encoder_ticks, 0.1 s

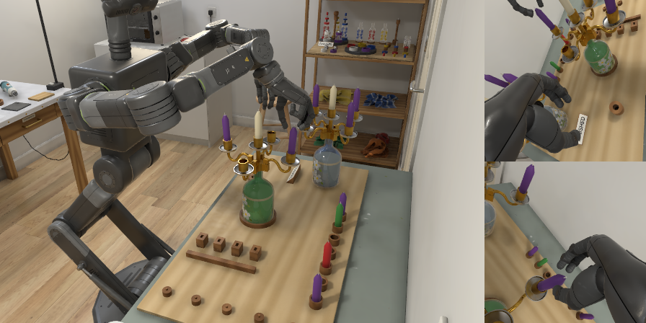R joints 107 23 -85 87 76 -76 47, 553 -18 1114, 0 -1 -100, 94 34 -1, 27, tips 15 26 124, 25 66 126, 6 69 125, -10 42 57, -22 42 52. L joints 136 78 -120 124 108 -59 -7, 378 258 1056, 0 0 -100, -64 77 0, 45, tips 15 -16 124, 24 -76 125, 6 -77 125, -10 -40 66, -22 -39 59. Torso joints 289. Base. Camera 805 -1046 1571, -32 82 -48, 93 36 -2
3266,2306,1080,3038,2916,1188,2582,27,15,26,124,25,66,126,6,69,125,-10,42,57,-22,42,52,3592,2935,679,3454,3275,1379,1964,45,15,-16,124,24,-76,125,6,-77,125,-10,-40,66,-22,-39,59,289,0,0,2048

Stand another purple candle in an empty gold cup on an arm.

3272,2344,1085,3006,2942,1195,2511,38,15,21,124,24,73,125,6,73,125,-10,41,61,-21,40,58,3593,2934,681,3454,3276,1377,1966,45,15,-16,124,24,-76,125,6,-77,125,-10,-40,65,-21,-39,59,288,0,0,2048
